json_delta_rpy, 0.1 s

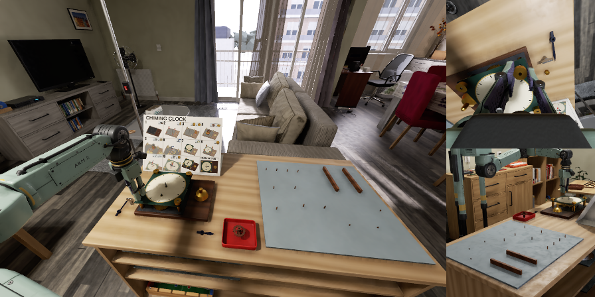R 723 241 114, 0 0 -100, 58 81 0, 24. Base. Camera 244 -14 604, 82 -13 -56, -16 -99 0

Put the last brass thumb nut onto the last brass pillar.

{"arm": {"position": {"x": 0.2, "y": 0.2, "z": -5.2}, "rotation": {"roll": -0.2, "pitch": 0.0, "yaw": 0.2}, "grip": 0.12}}
